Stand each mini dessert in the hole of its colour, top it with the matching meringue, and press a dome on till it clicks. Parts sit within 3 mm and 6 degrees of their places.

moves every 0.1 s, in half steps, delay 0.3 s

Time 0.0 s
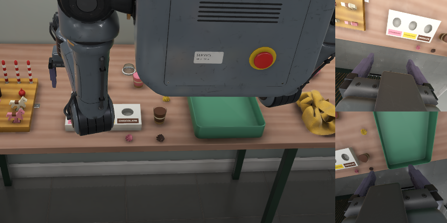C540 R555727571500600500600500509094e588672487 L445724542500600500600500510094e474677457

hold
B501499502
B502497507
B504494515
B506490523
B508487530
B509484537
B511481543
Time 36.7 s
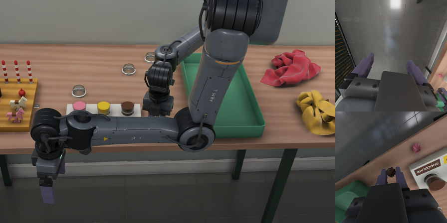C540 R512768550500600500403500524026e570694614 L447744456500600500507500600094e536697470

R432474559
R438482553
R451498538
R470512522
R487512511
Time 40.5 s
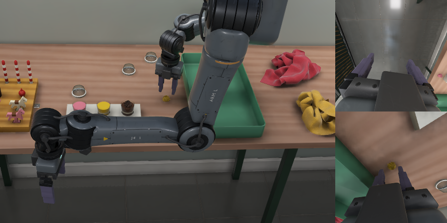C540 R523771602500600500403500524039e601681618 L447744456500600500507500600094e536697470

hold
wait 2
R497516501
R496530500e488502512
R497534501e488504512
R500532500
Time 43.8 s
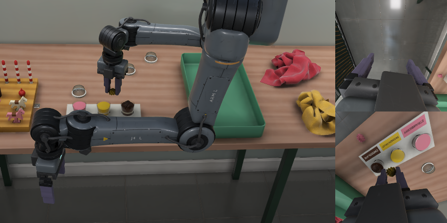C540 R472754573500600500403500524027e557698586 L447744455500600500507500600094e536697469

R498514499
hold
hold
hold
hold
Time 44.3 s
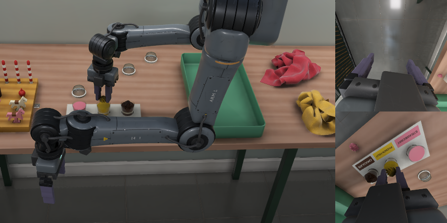C540 R466759570500600500403500524027e548698592 L447744456500600500507500600094e536697470

hold
R500514500
R500526500
R502524501
R500518500500500500512
R500510500
hold
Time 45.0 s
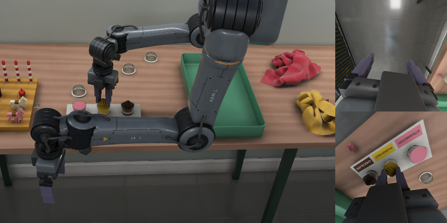C540 R466763570500600500403500524027e547697594 L447744456500600500507500600094e536697470

hold
hold
hold
hold
hold
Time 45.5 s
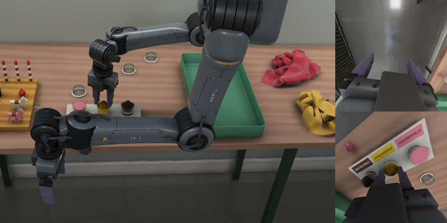C540 R466765570500600500403500524039e547697596 L447744456500600500507500600094e536697470

R501480498
R506460494
R524456472
R545464452
R559488440
R564512436
R564528436
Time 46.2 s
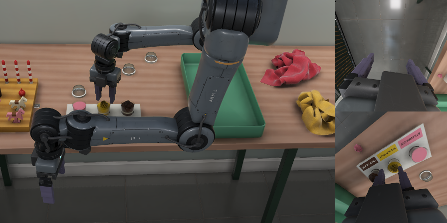C540 R470757567500600500403500524039e550698590 L447744456500600500507500600094e536697470

R561536437
R552546445
R540552456
R524546475
R511532490
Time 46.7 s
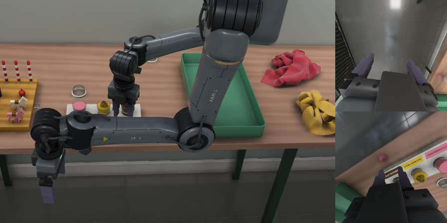C540 R485761551500600500403500524039e559698595 L447744456500600500507500600094e536697470

R504520498
R500510500
R498504499
hold
hold
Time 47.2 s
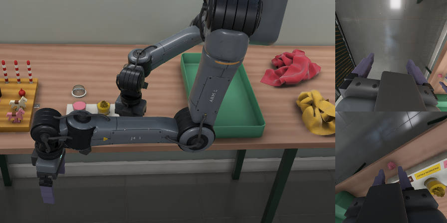C540 R492772545500600500403500524039e554698602 L447744456500600500507500600094e536697470

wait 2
R498514499
R496530500
R496534500
R497530501
R502520501
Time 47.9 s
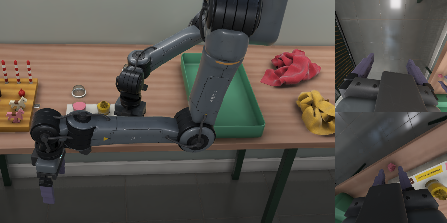C540 R491774544500600500403500524039e553697602 L447744456500600500507500600094e536697470

hold
hold
R500500500500500500487
hold
hold
hold
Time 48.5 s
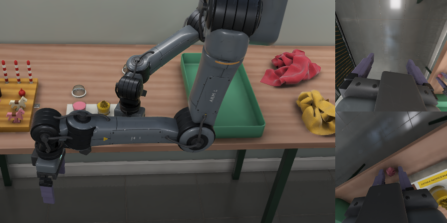C540 R491780544500600500403500524039e549697604 L447744456500600500507500600094e536697470

hold
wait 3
R498476499
R496450500
R484430507
R466422517
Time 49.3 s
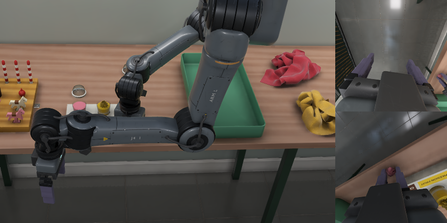C540 R491780544500600500403500524027e549697604 L447744456500600500507500600094e536697470

R442434530
R424454541
R414472546
R411484547
R409490546
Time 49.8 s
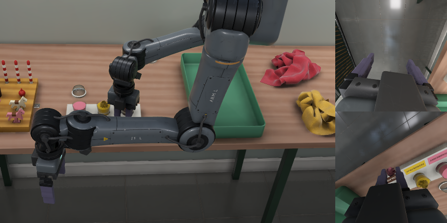C540 R484762548500600500403500524027e555698594 L447744455500600500507500600094e536697470

R409492546
R412494545
R420498543
R440504534
R462508521
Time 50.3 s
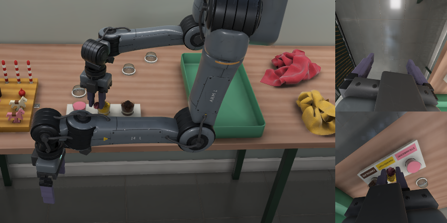C540 R459758561500600500403500524027e539696589 L447744456500600500507500600094e536697470

R480508509
R493508503
hold
hold
hold
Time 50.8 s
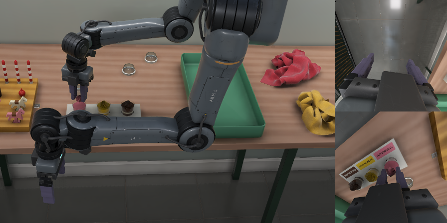C540 R445759568500600500403500524027e526692593 L447744456500600500507500600094e536697470

hold
hold
R500514500
R500526500
R500524500
R500518500500500500513
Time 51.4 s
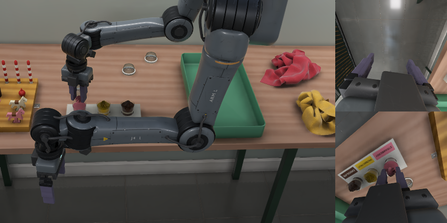C540 R445760568500600500403500524027e526692593 L447744456500600500507500600094e536697470

hold
hold
hold
hold
hold
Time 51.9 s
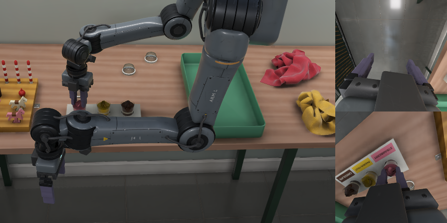C540 R445765568500600500403500524034e524692595 L447744456500600500507500600094e536697470

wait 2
R499478502
R497460512
R491468546
R487490581500500500519
R482508599
R482522599
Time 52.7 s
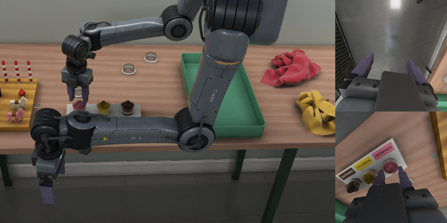C540 R445760569500600500403500524040e526692594 L447744455500600500507500600094e536697470

R482530592
R484532584
R488528563
R493522538
R497516517
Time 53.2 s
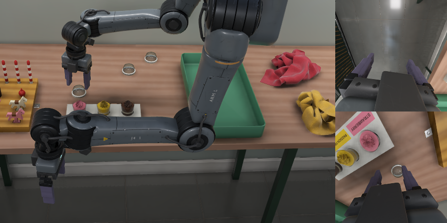C540 R440763594500600500403500524059e523690604 L447744456500600500507500600094e536697470

R499510506
hold
hold
hold
hold
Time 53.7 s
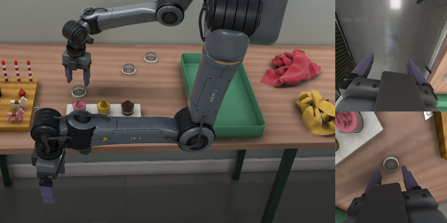C540 R438768604500600500403500524059e520687610 L447744456500600500507500600094e536697470

hold
R501514498
R499528497
R500534500
R498532499
R498530499
R501528498
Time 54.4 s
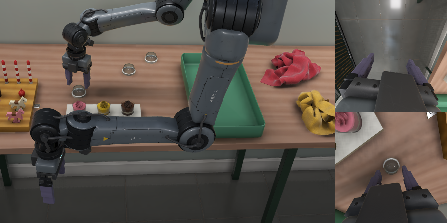C540 R439772603500600500403500525059e519687611 L447744456500600500507500600094e536697470

R500516500
hold
hold
R500500500500500500487
hold
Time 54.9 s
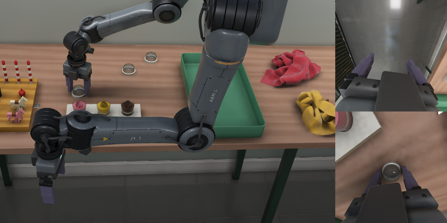C540 R439779603500600500403500524059e516686611 L447744456500600500507500600094e536697470

hold
hold
hold
hold
hold
hold
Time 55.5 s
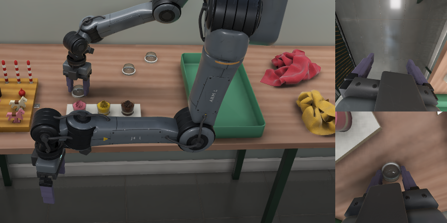C540 R438779603500600500403500524053e516685611 L447744456500600500507500600094e536697470

R501478498
R500452496
R502428489
R504414474
R508420451
R513436431
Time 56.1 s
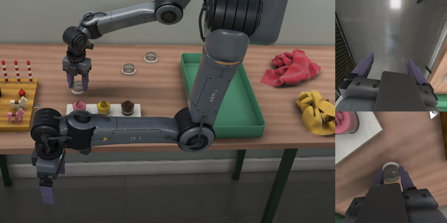C540 R438774603500600500403500524046e518687611 L447744456500600500507500600094e536697470

R518458413
R518476404
R518492404
R518500413
R514512438
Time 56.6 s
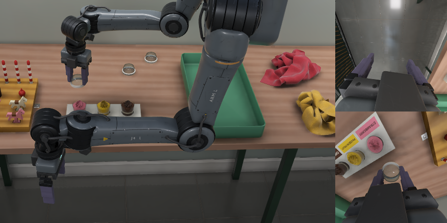C540 R442755585499600500403499525046e524691598 L447744456500600500507500600094e536697470

R507520465
R501518487
R500510496
hold
hold
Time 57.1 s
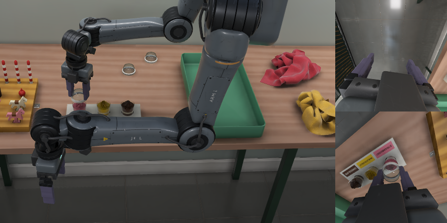C540 R445756569500600500403500525046e526692592 L447744455500600500507500600094e536697469

hold
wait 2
R498512499
R498522499
R499524502
R499518502500500500503
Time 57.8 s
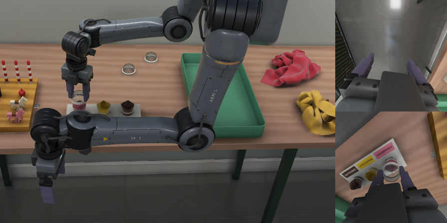C540 R445758568500600500403500524046e525692593 L447744456500600500507500600094e536697470

hold
R500502500
R500504500
R500506500
R500508500
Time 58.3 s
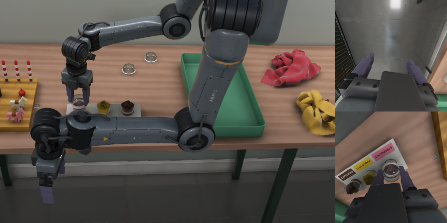C540 R445762568500600500403500524046e524691595 L447744456500600500507500600094e536697470

R500508500
hold
hold
hold
R501508498
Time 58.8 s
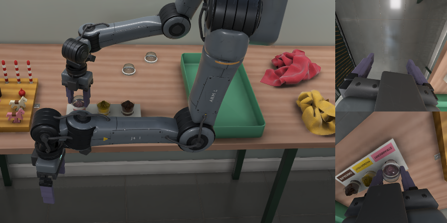C540 R445764568500600500403500524049e523691596 L447744456500600500507500600094e536697470

R503514499
R503520499
R503524499
R503524499
R503524499499500502500
hold
